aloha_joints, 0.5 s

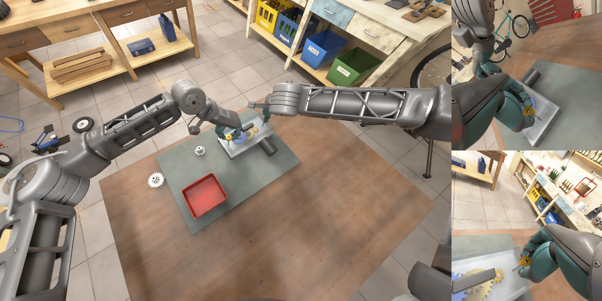R joints 114 44 -123 108 63 -67 92, 588 -219 107, 0 0 -100, 93 -36 0, 17, tips 15 30 124, 23 62 125, 6 62 125, -10 41 59. L joints 79 23 -80 88 97 -63 -28, 515 -58 110, -1 0 -100, -3 100 0, 16, tips 15 -32 123, 24 -63 125, 6 -62 125, -10 -41 60. Torso joints 374. Base. Head -8 64. Camera 222 -8 597, 44 -6 -90, -13 -99 0
[1.387, 0.401, -1.392, 1.536, 1.689, -1.092, -0.485, 0.17, 0.015, -0.032, 0.123, 0.024, -0.063, 0.125, 0.006, -0.062, 0.125, -0.010, -0.041, 0.060, 1.993, 0.774, -2.150, 1.880, 1.095, -1.163, 1.607, 0.17, 0.015, 0.030, 0.124, 0.023, 0.062, 0.125, 0.006, 0.062, 0.125, -0.010, 0.041, 0.059, 0.374, 0.000, 0.000, 0.000, -0.135, 1.112]

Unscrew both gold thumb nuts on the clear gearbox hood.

[1.460, 0.450, -1.507, 1.802, 1.102, -1.077, 0.667, 0.01, 0.017, -0.044, 0.119, 0.023, -0.056, 0.123, 0.006, -0.056, 0.122, -0.010, -0.042, 0.057, 2.001, 0.938, -2.169, 1.834, 1.398, -0.698, 0.606, 0.01, 0.015, 0.045, 0.120, 0.022, 0.053, 0.123, 0.006, 0.054, 0.122, -0.010, 0.042, 0.057, 0.373, 0.000, 0.000, 0.000, -0.135, 1.112]
